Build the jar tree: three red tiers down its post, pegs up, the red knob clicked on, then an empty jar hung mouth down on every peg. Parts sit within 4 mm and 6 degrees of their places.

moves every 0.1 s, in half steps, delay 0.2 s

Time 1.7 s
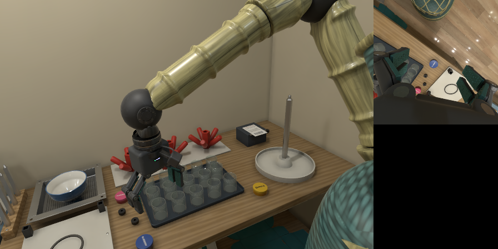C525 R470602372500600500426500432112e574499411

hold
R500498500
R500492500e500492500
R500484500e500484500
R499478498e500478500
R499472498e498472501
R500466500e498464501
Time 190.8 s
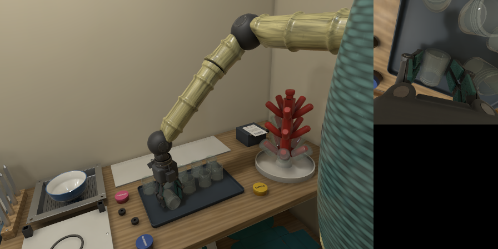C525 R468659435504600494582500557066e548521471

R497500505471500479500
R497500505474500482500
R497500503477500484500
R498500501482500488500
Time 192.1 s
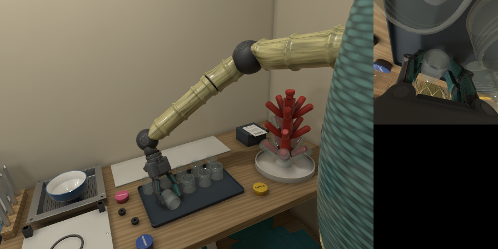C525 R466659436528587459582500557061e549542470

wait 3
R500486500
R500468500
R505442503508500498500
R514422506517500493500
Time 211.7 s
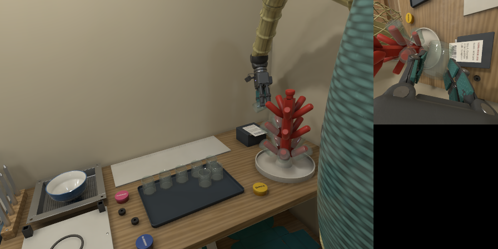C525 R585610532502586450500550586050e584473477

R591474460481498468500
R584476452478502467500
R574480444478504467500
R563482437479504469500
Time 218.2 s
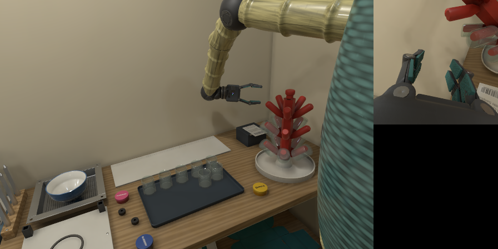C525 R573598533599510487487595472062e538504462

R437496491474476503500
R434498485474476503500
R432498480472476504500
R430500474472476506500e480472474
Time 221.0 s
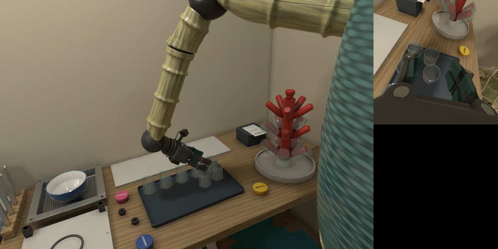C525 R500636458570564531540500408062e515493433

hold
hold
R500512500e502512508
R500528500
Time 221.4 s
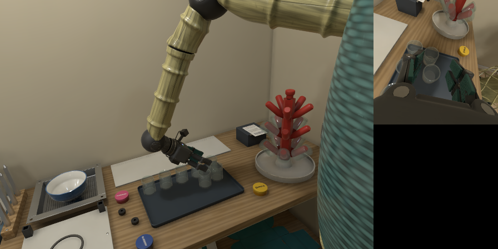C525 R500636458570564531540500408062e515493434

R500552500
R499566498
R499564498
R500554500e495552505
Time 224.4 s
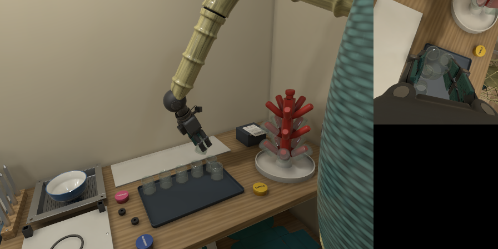C525 R503626479536592516545499411051e545473456

R510500572482498532500
R510506572482498532500
R510510572482498534500
R509514570482500534500
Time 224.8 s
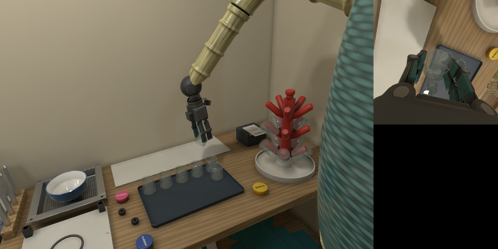C525 R505625495511599504548498412051e571475473

R511518568484500533500
R510522566484500533500
R509528562482500534500
R508534560482500534500
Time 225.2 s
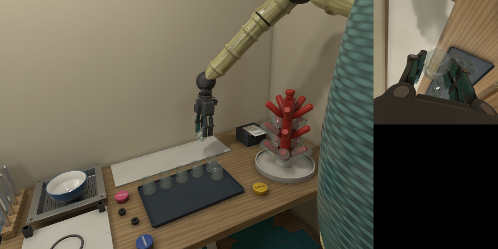C525 R507628508490599492549498413051e597489486

R507542556482500534500
R505546548484500533500
R505554540484502531500
R504558530485502529500
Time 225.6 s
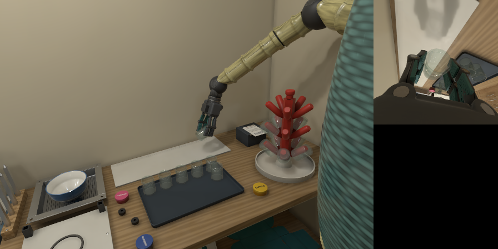C525 R509637523463590478550499413051e616512492

R503560518488502524500
R500558506493502519500
R498552499496500509500
R496542495499500502500
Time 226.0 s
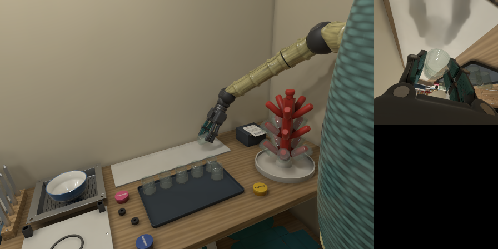C525 R510649530446579470549500413051e623535491

R496528495
R499516496
R499506496
hold
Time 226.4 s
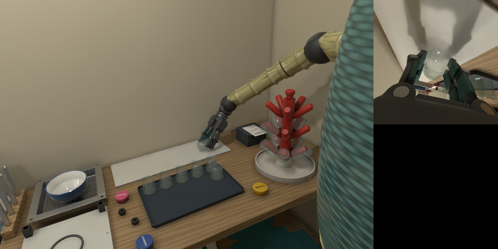C525 R510657530444577469549500413051e622543490

hold
hold
hold
R499500498500500500515
hold
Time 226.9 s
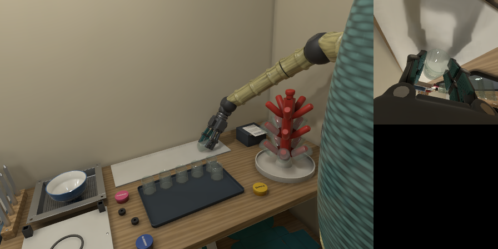C525 R510658530444577469549500413051e622544490

hold
hold
hold
R498498499501500498500
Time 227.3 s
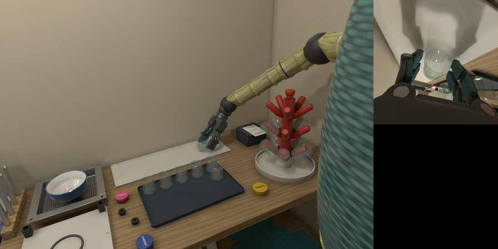C525 R510658530444577469549500413066e622544490

R498498499506500490500e492486502
R495498497509500481500
R495498497514500475500
R495498495519500470500
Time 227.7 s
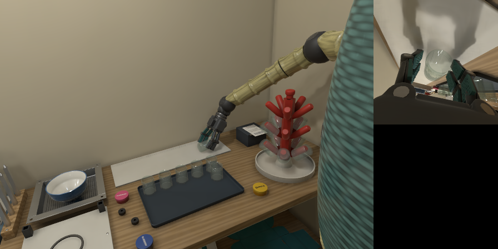C525 R510658529448580471549500413066e621543490

R495500495519500466500
R493498498519500466500
R495500497519500466500
R495498497519500464500
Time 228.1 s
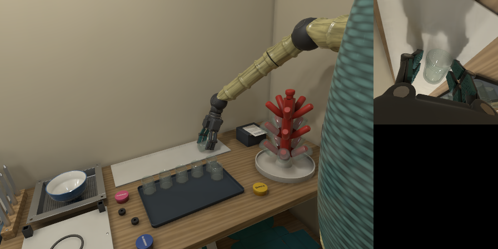C525 R509658529468593482549500413066e609530491

R495498497519500464500
R495498495519500466500
R495500495519500466500
R495498497519500464500e399482464
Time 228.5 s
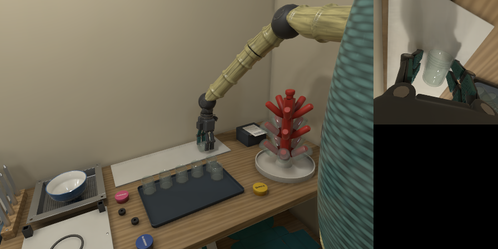C525 R508658529489599494548500413066e588517488

R495500497519500464500
R495500497519500466500
R495498495519500466500
R495498495519500464500
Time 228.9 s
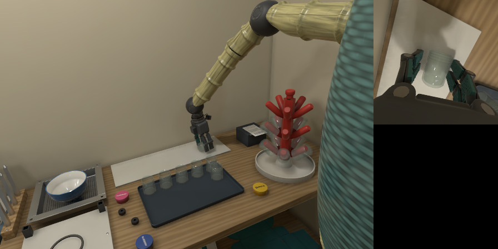C525 R507659528518598510548500413066e567512481

R495498495519500464500
R495500495519500466500
R495502495519500466500
R493500496519500466500
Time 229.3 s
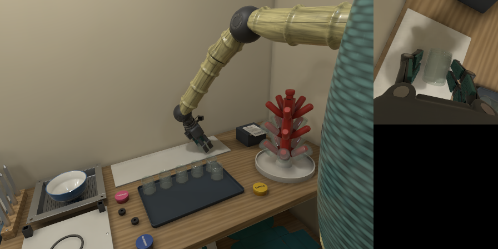C525 R506658528542588523548500412066e548515470

R492500494519500466500
R494500493518500466500
R496502495517500470500
R497500497513498478500
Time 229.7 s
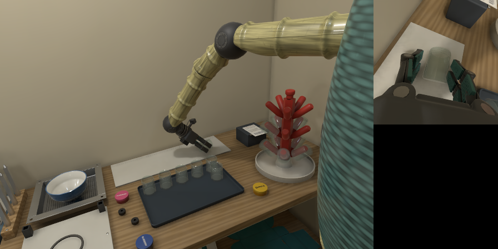C525 R505658527560573533548500412066e533526459

R497500497506498486500
R499498498504500493500
hold
R500500500
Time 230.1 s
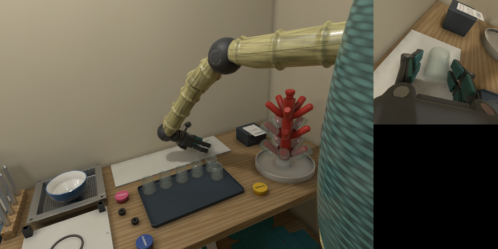C525 R504658527571558540549500413066e527536452

R500500500500500500475
hold
hold
hold
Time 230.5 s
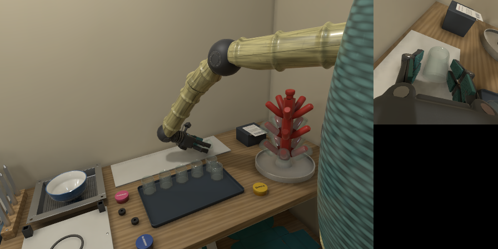C525 R504658526572557540549500413057e527537452

hold
hold
R500486500e506484507
R499470498
R502452493493496498500
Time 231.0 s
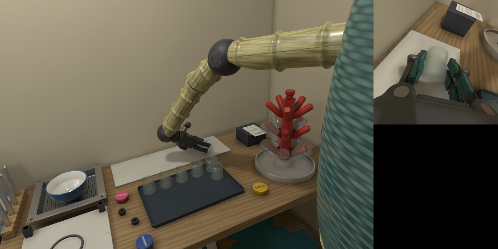C525 R504658526572557540549500413051e527537452

R509444479487490491500
R521440457480486487500
R536444436473484485500e510402506
R546446425473482485500
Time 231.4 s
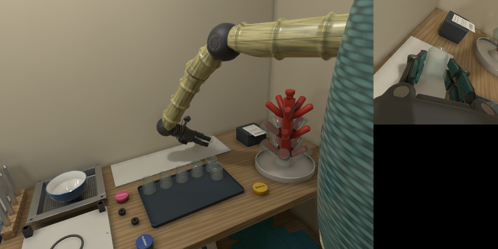C525 R506647523572557540553492416051e527525453

R550448420470482483500
R552450417470484483500
R554450418470484483500e518420497
R557454420470482483500e525426501
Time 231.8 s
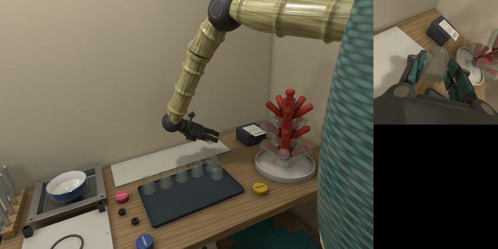C525 R516636507572557539563469429051e528503453

R561456423470482483500e528432503
R563458427470482483500e527438501
R559460428469482484500e529440500
R558462432469482484500e530448502
